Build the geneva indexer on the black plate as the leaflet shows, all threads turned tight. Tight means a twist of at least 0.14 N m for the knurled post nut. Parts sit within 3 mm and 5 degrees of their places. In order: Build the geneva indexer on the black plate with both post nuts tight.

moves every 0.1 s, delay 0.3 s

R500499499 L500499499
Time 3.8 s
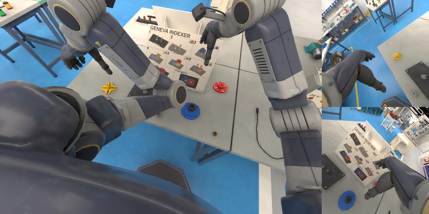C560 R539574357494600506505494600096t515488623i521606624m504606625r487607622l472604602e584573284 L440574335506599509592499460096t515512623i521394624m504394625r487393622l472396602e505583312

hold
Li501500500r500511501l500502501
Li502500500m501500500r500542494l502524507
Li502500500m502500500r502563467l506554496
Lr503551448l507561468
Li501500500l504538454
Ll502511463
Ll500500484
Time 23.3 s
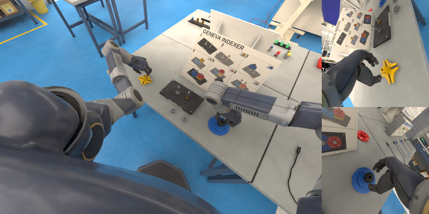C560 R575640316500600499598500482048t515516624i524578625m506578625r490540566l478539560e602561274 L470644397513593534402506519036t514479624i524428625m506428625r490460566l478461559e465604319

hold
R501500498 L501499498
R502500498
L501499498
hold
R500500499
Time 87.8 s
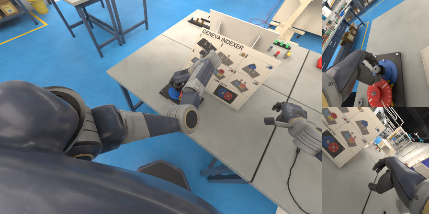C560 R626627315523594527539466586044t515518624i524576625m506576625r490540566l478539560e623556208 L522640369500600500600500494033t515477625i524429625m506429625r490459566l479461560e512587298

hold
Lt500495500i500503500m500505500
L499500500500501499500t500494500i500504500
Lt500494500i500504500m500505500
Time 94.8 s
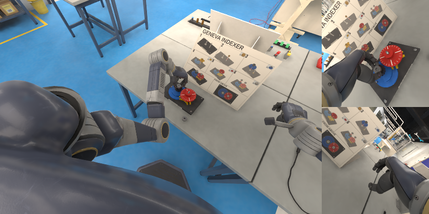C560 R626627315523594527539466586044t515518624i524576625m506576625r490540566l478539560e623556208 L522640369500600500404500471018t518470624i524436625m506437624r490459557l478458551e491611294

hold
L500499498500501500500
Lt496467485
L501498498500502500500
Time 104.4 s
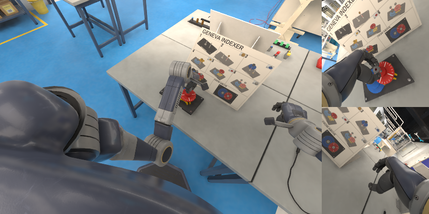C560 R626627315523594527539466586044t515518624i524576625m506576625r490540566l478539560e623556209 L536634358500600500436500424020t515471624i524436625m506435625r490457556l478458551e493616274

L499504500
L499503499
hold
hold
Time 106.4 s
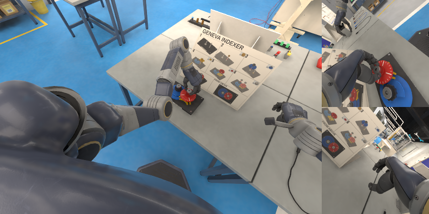C560 R626627315523594527539466586044t515518624i524576625m506576625r490540566l478539560e623556208 L536637358500600500426500567020t516471624i524437625m506436624r490457556l478458551e494600309

Lt500485496i499507498m500506498
Lt500495499i500502499m500502499
L500499499500499500500t500501500i500499500m500499500
L500499499500496500500t500502500i500498500m500498500e503500497
L499499499500490499500t500503500i500497500m500496500e503504492
L499499499500477500500t500503500i500496500m500496500
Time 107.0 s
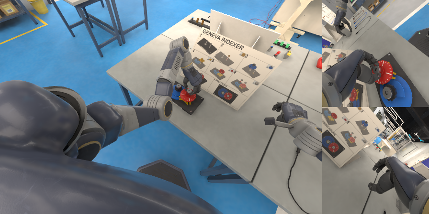C560 R626627315523594527539466586044t515518624i524576625m506576625r490540566l478539560e623556208 L536637358500600500426500567021t516472625i524436625m506436624r490457556l478458551e494600309

L499499499500464500500
L499499499500457500500r500501501l500501501
L498499500500453500500i500499500m500499500r500500503
L498500500500451500500t499501500r500502506l501502505e498519460
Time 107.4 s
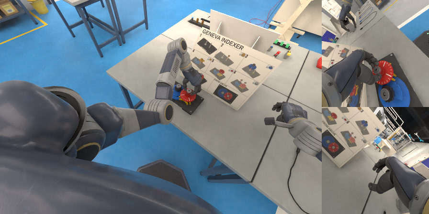C560 R626627315523594527539466586044t515518624i524576625m506576625r490540566l478539560e623556208 L536637358500600500411500546029t516476625i524432625m506432624r490457556l478458551e494605301

L499500499500451500500i500499501m501499501r500501503l501501504
L499500499500452501500r500502506
L499500500500451501500i500499500r500501505l501501503
L499499500501451500500e501504471
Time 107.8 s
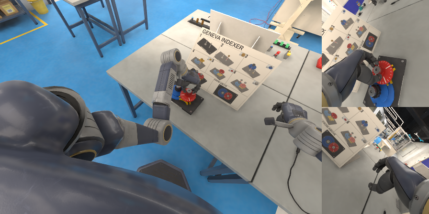C560 R626627315522594527539466586044t515518624i524576625m506576625r490540566l478539560e623556208 L536637358500600499403500475031t515477625i524431625m506430625r490458560l478460554e493614284

L499499499501451500500l500501503
L500500499500451500500
L500500499500451501500
L500500499500452501500
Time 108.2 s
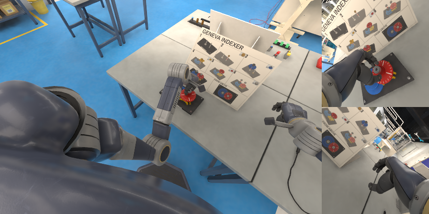C560 R626627315523594527539466586044t515518624i524576625m506576625r490540566l478539560e623556209 L535637358500600500446500416032t515477625i524430625m507430626r490460565l479461558e492617271

L500500499500452501500
L500500499500451501500
L500499499500450501500
L499499500499451501500
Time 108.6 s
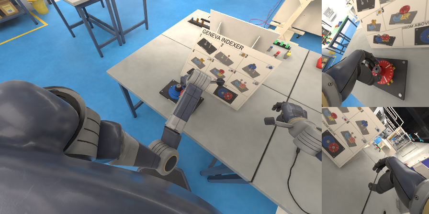C560 R626627315523594527539466586044t515518624i524576625m506576625r490540566l478539560e623556209 L535637358501600500517500401033t515477625i524429625m507430626r490460566l478462559e501610269

L499498500499452500500
L499498500500455500500
L498498500500461500500
L498498499500477500500
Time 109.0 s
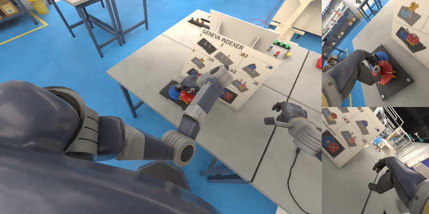C560 R626627315523594527539466586044t515518624i524576625m506576625r490540566l478539560e623556209 L536637358500600500580500440033t515477625i524429625m507430626r490460566l478462559e513596279

hold
hold
hold
L499500500t500495500i500504500m500505500
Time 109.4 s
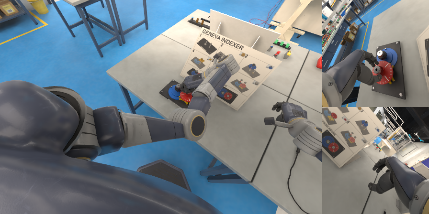C560 R626627315523594527539466586044t515518624i524576625m506576625r490540566l478539560e623556208 L536637358500600500598500481033t515477625i524429625m507430626r490460566l478462559e516587289

L498500500500501500500t500494500i500505500
L498500500m500505500
L499500500500502500500t500497499i500501500m500502499
L499499500500505500500t501489497i499504499m500505498r500500498l501499499
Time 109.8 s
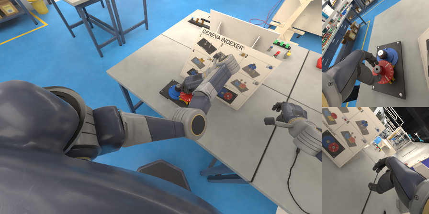C560 R626627315523594527539466586044t515518624i524576625m506576625r490540566l478539560e623556209 L536637358500600500598500481028t515475625i524431625m507432626r490460566l478462559e516588289

L498499499500510500500t502481494i499509497m499509496r500500497l501499497e500506489
L498500499500523500500t502479493i498510497m499510496
L498500500500537499500r500500497l501500497
L498499500500546499500t501479493i499509497m500510496r500500497
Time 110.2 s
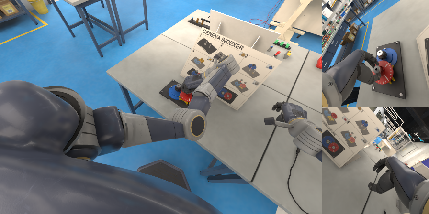C560 R626627315523594527539466586044t515518624i524576625m506576625r490540566l478539560e623556208 L536637358500600500597500475022t515471624i524434625m507435625r490460565l479461558e516589286

L498499499501550500500t501481494i499509498m500509497l500500498e476534469
L498500500501552500500t501480493r500500497l500500498
L499500500500552500500
L499499500500551500500t500482495i499508498m500508497r500499497l500499498
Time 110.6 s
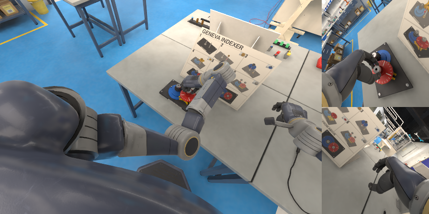C560 R626627315522594527539466586044t515518624i524576625m506576625r490540566l478539560e623556209 L536637358500600499567499426019t516470624i524435625m506436625r490460561l479461555e508604272

L499500500500551500500t500484495i499507498m500507497
L499500500500552500500t499486496
L499500500500552499500t499487496i499505498m500505498r499499498l500499499
L499500499500551499500t499489497
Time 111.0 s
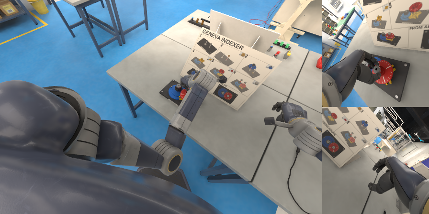C560 R626627315523594527538466586044t515518624i524576625m506576625r490540566l478539560e623556209 L536637358500600499495499400020t516470624i523435625m506436625r490459558l479460553e496614269

L499500499500551500500i500504499m501504499r500499499l500499499e502495528
L499500499499552500500t499488497i500505499m501505498r500498499
L500499499499552499500t499486496i499507499m500507498
L500499499499552499500
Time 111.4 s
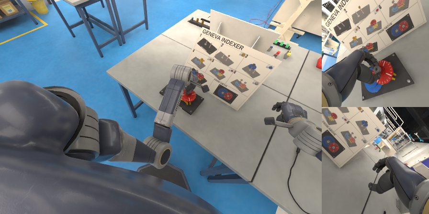C560 R626627315523594527539466586044t515518624i524576625m506576625r490540566l478539560e623556209 L536637358499600500426500433020t515471624i523435625m506436625r490458556l478459551e492616277

L499499499500552499500t501486496i499505499m500506498e506477544
L499499499500552499500t501487497i500504499
L499499499500551500500t500489497i500503499m500504498
L499499499500547500500t500490497
